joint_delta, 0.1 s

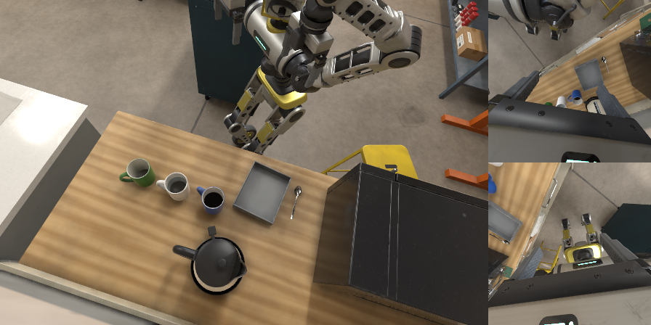R joints 155 5 -102 78 -26 101 -108, 277 34 403, 0 0 -100, 0 -100 0, 110. L joints 25 146 20 101 -21 115 -154, 192 283 437, 0 0 -100, 0 100 0, 110. Torso joints 399. Camera 598 642 912, -27 -33 -90, -88 47 9

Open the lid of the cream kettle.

hold
